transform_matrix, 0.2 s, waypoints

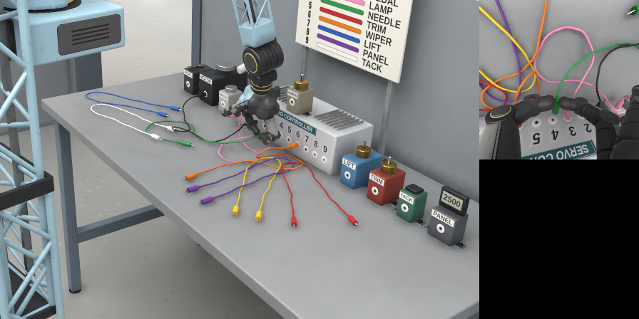R 731 6 55, 23 20 -95, 13 96 23, 5, tips 0 -19 158, 30 126 156, 0 10 159, -30 126 155. Camera -596 -1159 866, 65 61 -45, 70 -72 4
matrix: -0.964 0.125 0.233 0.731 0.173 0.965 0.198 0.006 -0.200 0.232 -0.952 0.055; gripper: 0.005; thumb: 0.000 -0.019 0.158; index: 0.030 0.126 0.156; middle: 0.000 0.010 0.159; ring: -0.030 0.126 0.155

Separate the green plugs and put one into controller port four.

matrix: -0.965 0.115 0.235 0.748 0.165 0.964 0.207 0.002 -0.203 0.238 -0.950 0.047; gripper: 0.000; thumb: 0.000 -0.008 0.152; middle: 0.000 -0.012 0.145
